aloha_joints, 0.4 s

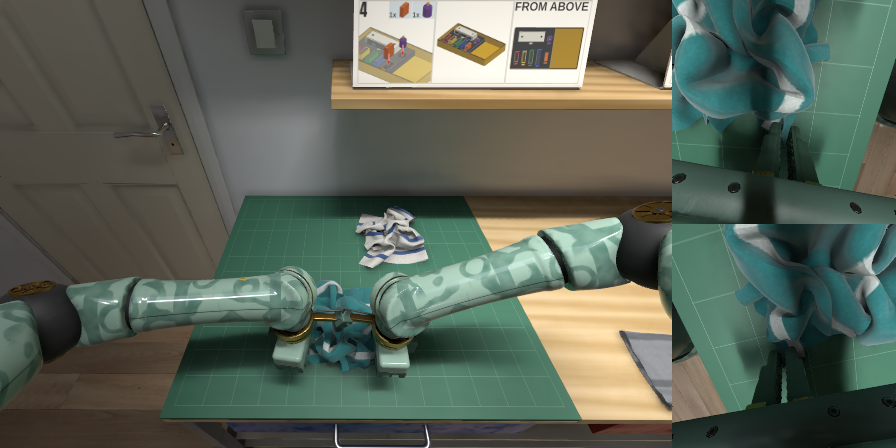R joints 89 24 -120 108 89 -70 22, 378 -87 794, 0 4 -100, 100 -2 0, 7. L joints 67 26 -92 104 89 -96 12, 386 66 794, -1 -4 -100, -99 14 1, 9. Torso joints 327. Base. Head 0 43. Camera 153 0 1368, 73 0 -68, 0 -100 0
[1.163, 0.445, -1.606, 1.813, 1.562, -1.681, 0.204, 0.08, 1.547, 0.415, -2.089, 1.887, 1.554, -1.225, 0.383, 0.07, 0.327, 0.000, 0.000, 0.000, 0.001, 0.750]

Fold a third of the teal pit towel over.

[1.158, 0.443, -1.607, 1.805, 1.562, -1.677, 0.198, 0.06, 1.542, 0.414, -2.091, 1.887, 1.553, -1.223, 0.384, 0.04, 0.326, 0.000, 0.000, 0.000, 0.002, 0.751]
